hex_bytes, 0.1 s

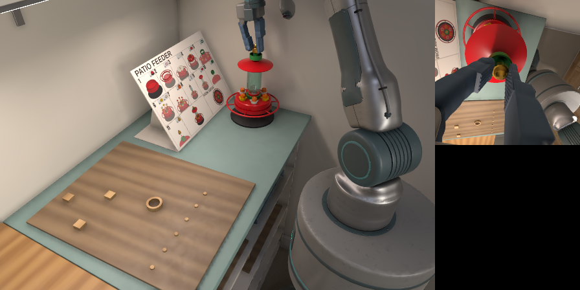R 134 421 1083, 14 98 -14, 81 -19 -56, 22. Base. Camera 694, -1 61 79, 100 1 0

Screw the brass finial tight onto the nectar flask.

7EA7EF7FE819787A82D7A800800800
